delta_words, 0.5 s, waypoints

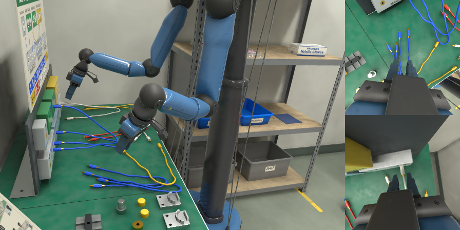R -491 510 1362, -41 90 -12, -29 0 96, 24. L -130 469 808, -41 89 20, 43 0 90, 24. Base. Camera 613, 3 39 92, 100 -7 0

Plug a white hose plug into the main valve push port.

R right 48 up 24 near 44 ccw 7 open 10 L right 1 B500500500
